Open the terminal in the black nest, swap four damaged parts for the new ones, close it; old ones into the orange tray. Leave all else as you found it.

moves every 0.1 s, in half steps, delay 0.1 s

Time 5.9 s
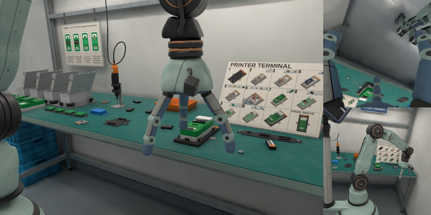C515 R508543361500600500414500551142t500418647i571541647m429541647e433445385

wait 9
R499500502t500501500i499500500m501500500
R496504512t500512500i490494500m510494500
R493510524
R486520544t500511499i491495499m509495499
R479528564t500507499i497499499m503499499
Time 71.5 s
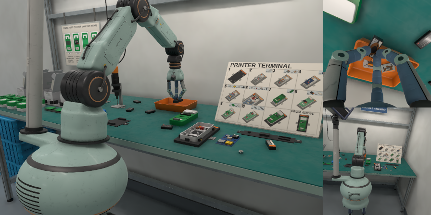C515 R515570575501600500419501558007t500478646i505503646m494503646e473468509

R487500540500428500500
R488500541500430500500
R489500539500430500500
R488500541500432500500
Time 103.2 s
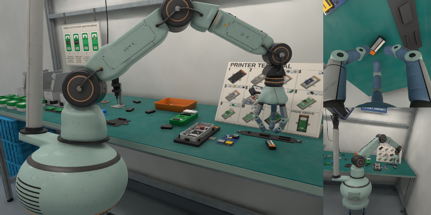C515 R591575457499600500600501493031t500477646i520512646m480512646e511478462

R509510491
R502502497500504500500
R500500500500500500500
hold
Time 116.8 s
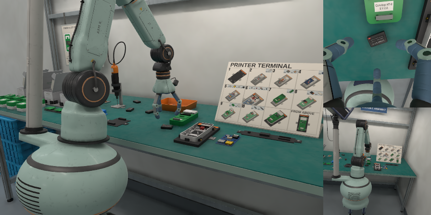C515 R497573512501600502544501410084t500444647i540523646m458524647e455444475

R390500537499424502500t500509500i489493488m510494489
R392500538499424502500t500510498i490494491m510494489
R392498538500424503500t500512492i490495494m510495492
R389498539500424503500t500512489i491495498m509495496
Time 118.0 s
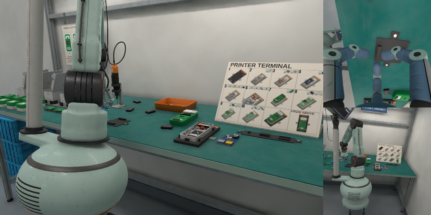C515 R424572536502600500579499561022t500477633i514508633m485509633e443444481

R393500537499426504500t500503500
R401500535498432503500t500501499i497498498m503498498
R416500531499442502500i499500500m500499500
R438500522500458503500t500502500i501500500
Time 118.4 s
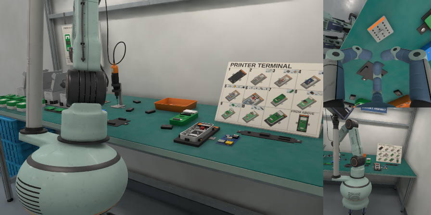C515 R402572544501600500537500593017t500482632i513508632m487508632e435447491

R462500512500474503500i501501501m499501501
R483500507500488503500
R495500504500496500500
hold
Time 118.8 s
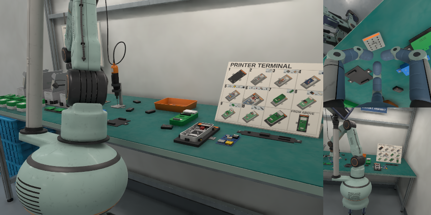C515 R395572546500600500520500598017t500483633i514508633m486508633e430449495

hold
R501502498502490501500
R501504498500476500500
R500504500500456500500
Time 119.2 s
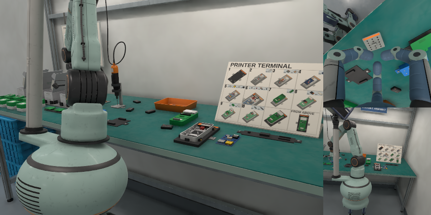C515 R395572546501600500514500599017t500483633i514508633m486508633e430449495

R502506501500438500500
R503508500500422497500
R503508500500412497500
R501508498500410497500
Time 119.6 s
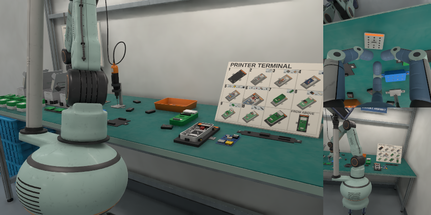C515 R396574546502600500464500593017t500483633i514508633m486508633e430450495

R502510497500408497500
R503510500501408496500
R503508500501408496500
R501508498498410496500
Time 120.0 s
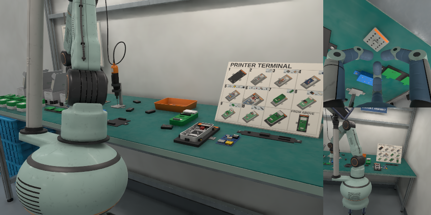C515 R396576546503600502412502548017t500483633i514508633m486508633e429450496

R503510500496408495500
R503510500499408494500
R502508497499408494500
R502508497496408495500
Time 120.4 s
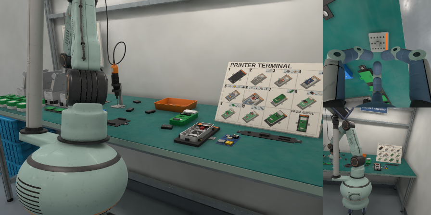C515 R397578546505600503402506480017t500483633i514508633m486508633e429451497

R503508500496408495500
R502508501497408493500
R501510498497410493500
R502510497497410493500
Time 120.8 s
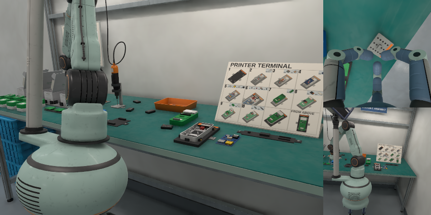C515 R397580545507600505439508421017t500483633i514508633m486508633e428451498

R504508498496410492500
R503508500496418492500
R500508500496432495500
R500504500498450496500
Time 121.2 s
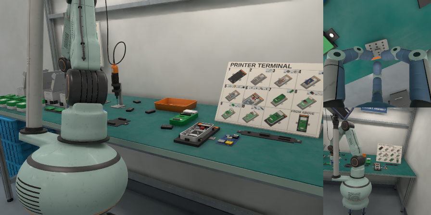C515 R398582545508599507500507400017t500483633i514508633m486508633e427452498

R501502498500468497500
R500500500498484499500
R500500500
R500500500500500500500
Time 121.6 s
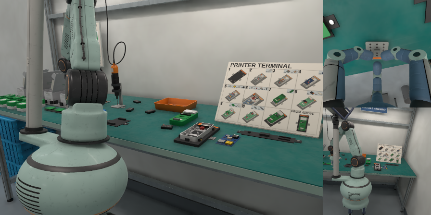C515 R398582545508599507521505402017t500483633i514508633m486508633e427452499

R500500500
R500502500
R500510500
R502520501
R502528501
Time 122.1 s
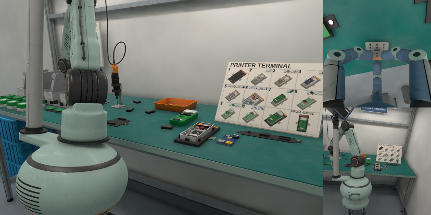C515 R398583545508599507521505402017t500483633i514508633m486508633e427452499

R500532500499500502500
R500524500
R501514498
R500508500
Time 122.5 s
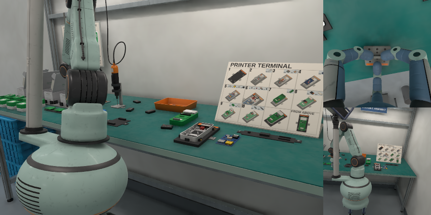C515 R398589545508599507521505402017t500483633i514508633m486508633e425455503

R500508500
hold
hold
hold
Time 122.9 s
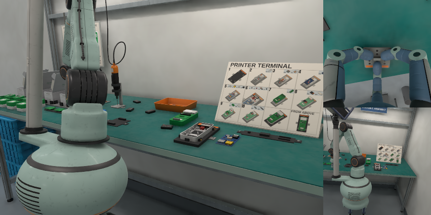C515 R398590545508599507521505402016t500483633i514508633m486508632e424456504

R500502500t500505500i496497500m504498501
R500504500
Rt500505500i495497500m504498501
Rt500499500i499500500m504498501
Rt500501499i499499499m499500500
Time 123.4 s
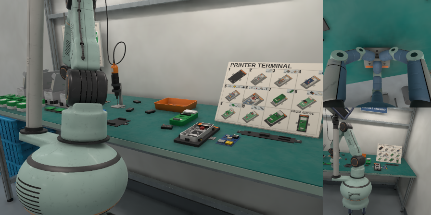C515 R398590545508599507521505402009t500487633i511506634m491506632e424456504

Rt500503498i496498497m502498498
Rt500506496i493496495m504497496
Rt500506496i492495494m506496496
hold
Rt500505497i493496495
R500496500i493497496
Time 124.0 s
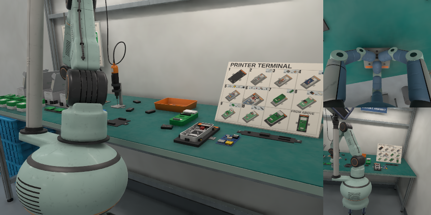C515 R398591545508599507521505402007t500488632i510505632m491505631e424456505

R500492500
R500482500t500503498i495498497m504498497
R500470500
R500452500
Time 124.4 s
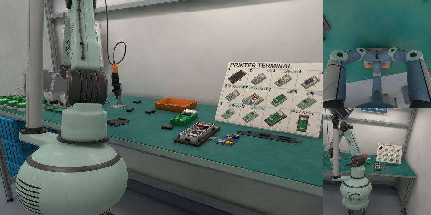C515 R398589545508599507521505402007t500488632i510505632m491505632e425455503

R500440500m505497497
R500448500501498498500
R500466500m506497496
R499482502500500500500t500503499m505497497
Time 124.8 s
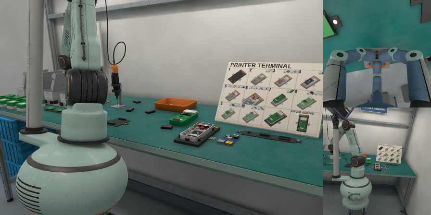C515 R398578545508599508521506402007t500488632i510506632m490505632e429450496

hold
hold
hold
R513500492499508502500
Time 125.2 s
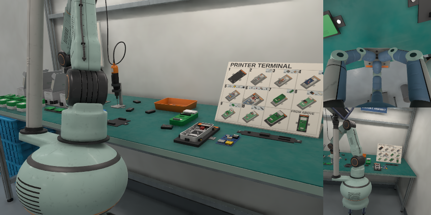C515 R398575545508599508521506402007t500488633i510506632m491505632e429449494

R530500485500520503500
R553500474499534504500
R574500462498548506500
R591500452498558506500
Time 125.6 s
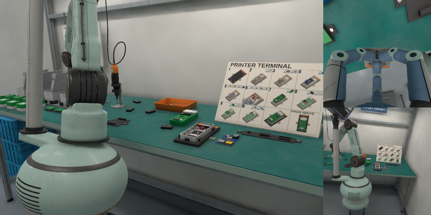C515 R405575542507600506507506400007t500488633i510506632m491505632e433448491

R603500445498566506500t500503498m506497496
R607500443497570505500t500504498m507497495
R605498445495568504500t500504497i494497496m507496494
R607500443495570504500m508496494
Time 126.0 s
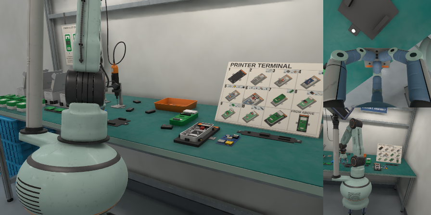C515 R426575531503600502459503409007t500488633i510506632m491505632e442444480

R607500443495570504500
R608500445493568503500
R608500445492570501500
R608500445491570499500
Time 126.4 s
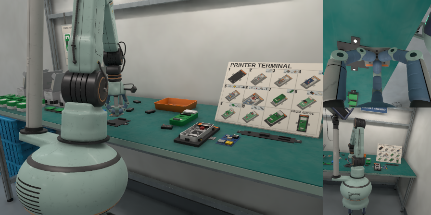C515 R449575518498600498419498442007t500488632i510505632m491505632e446441470

R607500443490568497500
R608500442490570497500
R608498442490568497500
R605498439488568496500
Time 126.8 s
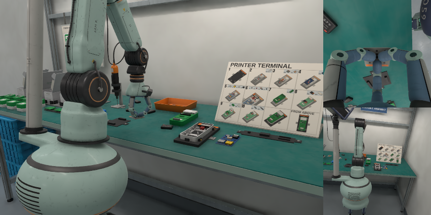C515 R473575506495600494400494493007t500488632i510505632m491505632e447441470

R604500437486568495500
R602500435486568495500
R602502435486568495500
R601504434486568492500
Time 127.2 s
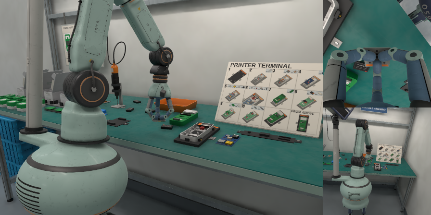C515 R495575492492599489410497544007t500488632i510505632m491505632e455444473

R601506434486566492500
R591512442487560494500
R576520451487550494500
R549526469491532496500
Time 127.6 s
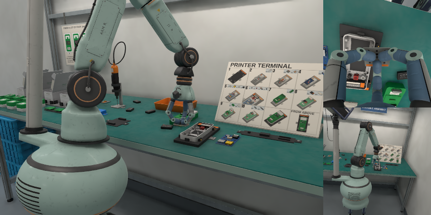C515 R516576479489598485442505581007t500488632i510505632m491505632e469448475

R522528486494514498500
R507518497t500504498i494499497m506496495
R502506501t500503499i496499498m506497496
hold
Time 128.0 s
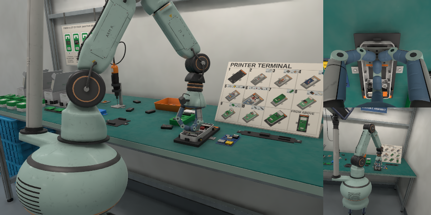C515 R523581474488598483456510589007t500488632i510505632m491505632e477452476

hold
R500504500
R500506500
R500508500
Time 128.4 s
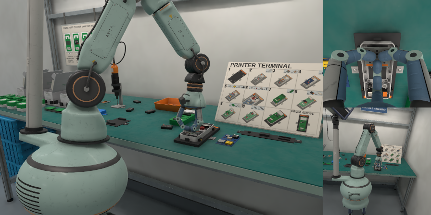C515 R523582474488598482455510589007t500488633i510506633m491506632e477452476

R500510500
R500510500
R500510500
R499510502
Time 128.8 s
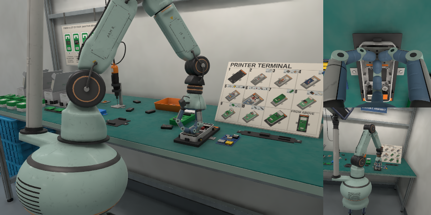C515 R523584474488598482455511589007t500488633i510506633m491506632e479453476

R499510502
R500510500
R500510500
hold
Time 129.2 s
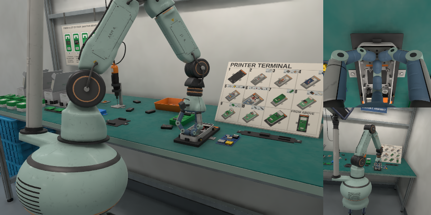C515 R523586474488598482455511589007t500488633i510506633m491506632e480454477

R500502500
Rt500503498i495499498m506496495
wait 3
Rt500501499i498500499m503498498
Rt500501500i499500500m500500501
Rt500498500i502501500m498501500
Rt500496500i503502500m497502500
hold
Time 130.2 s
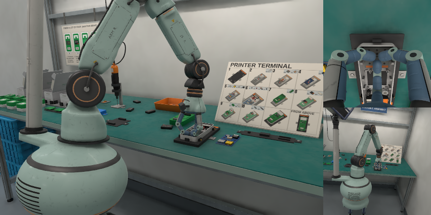C515 R523587474488598482455510589008t500488633i511506633m490506632e481454477

R500502500t500498500
hold
Rm499500501
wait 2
R500498500
R500492500
R500480500
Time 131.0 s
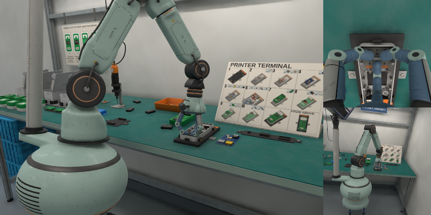C515 R523587474488598482455511589014t500485633i513507633m488507633e481455477

R500466500
R500448500
R500432500
R500434500
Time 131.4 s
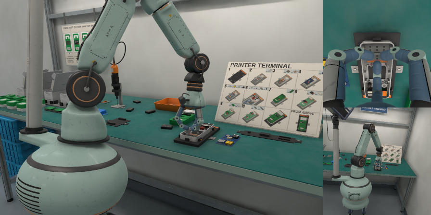C515 R523579474488598483455510589014t500485633i513507633m488507633e475451475

R500450500
R500470500
hold
hold
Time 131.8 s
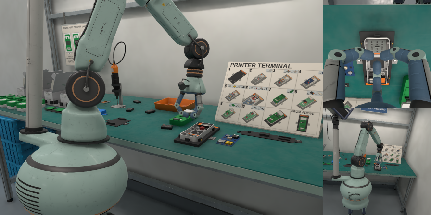C515 R523568474488598483455510589014t500485633i513507633m487507633e468447473

hold
hold
B500503500
B500506500
R499498502 B500509500
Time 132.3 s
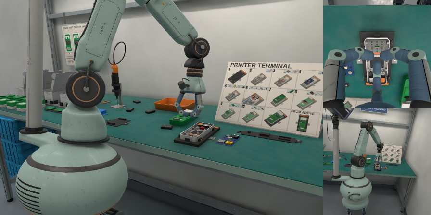C515 R523568474488598483455510589014t500485633i513507633m487507633e468447473

B500511500
B500514500
B500517500
B500519500
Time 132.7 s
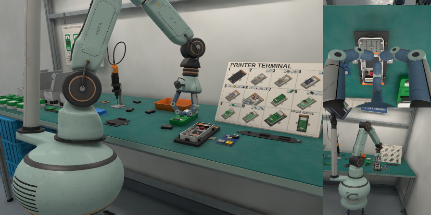C515 R519568477488598483455510589014t500485633i513507633m487507633e464447476

B501522500
B501524499
B500526499
B500528500
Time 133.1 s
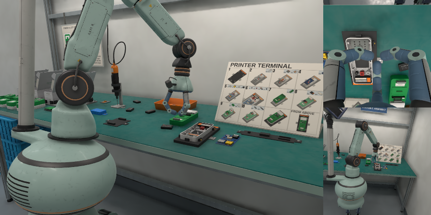C515 R511568483488598482455510589014t500485633i513507633m487507633e456447481

B500530500
B500532500
B500534500
B501536500
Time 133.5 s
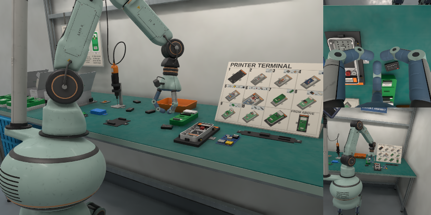C515 R500568490488598482455510589014t500485633i513507633m487507633e445447489

B501536499
B500537499
B500538500
B500538500
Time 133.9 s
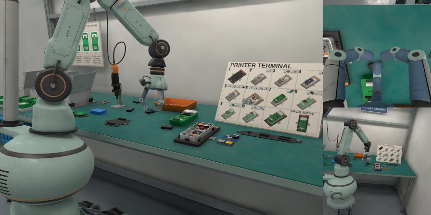C515 R487568499488598482456510589014t500485633i513507633m487507633e431447498

B501539500
B501540500
B500539500
B500539499
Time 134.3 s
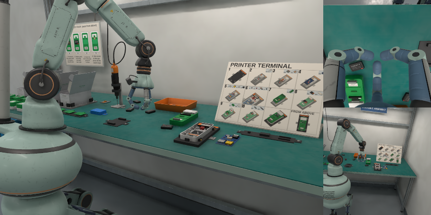C515 R472568509488598482455511589014t500485633i513507633m487507633e417447507

B501538499
B501538500
B500537500
B500536500
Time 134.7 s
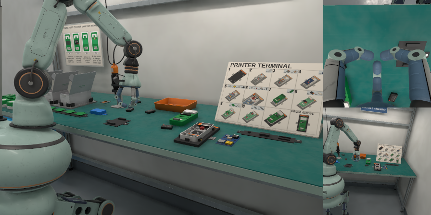C515 R458568518488598482456511589014t500485633i513507633m487507633e403447517

B500534500
B500532500
B501530499
B501529499
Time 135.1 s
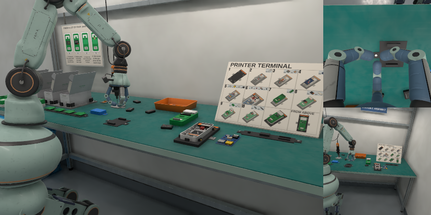C515 R446568527488598482456511589014t500485633i513507633m487507633e391447525

B500527500
B500525500
B500522500
B500520500
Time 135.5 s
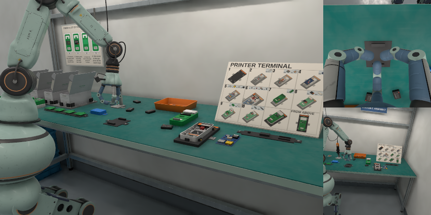C515 R436568533488598482456511589014t500485633i513507633m487507633e381447532

B500518500
B500515500
B500512500
B500509500
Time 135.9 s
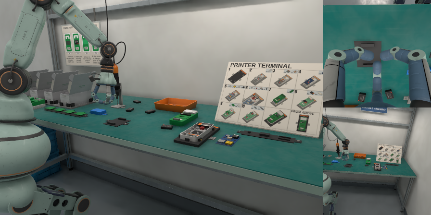C515 R429568538488598482456511589014t500485633i513507633m487507633e374447537

B501506500
B501503500
hold
hold
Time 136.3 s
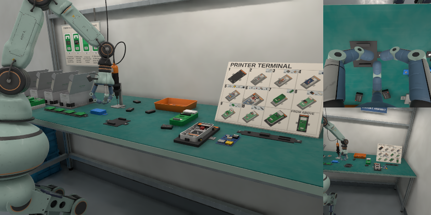C515 R427568540488598482456511589014t500485633i513507633m487507633e372447539

hold
hold
R514498505500502500500
R531494508501506498500
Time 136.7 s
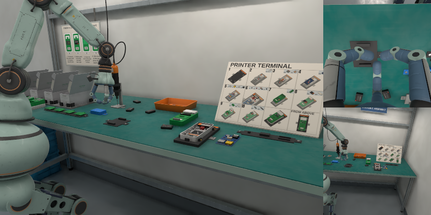C515 R427568540488598483456511589014t500485633i513507633m487507633e372447539

R556488515500508497500
R577484523501512496500
R596480527501516496500
R607478529502518494500
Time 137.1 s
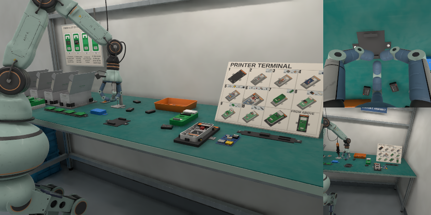C515 R438565543489598484462511592014t500485633i513507633m487507633e378450540

R610478534502518494500
R607478539502518494500
R598476555503520492500
R587474571503524492500
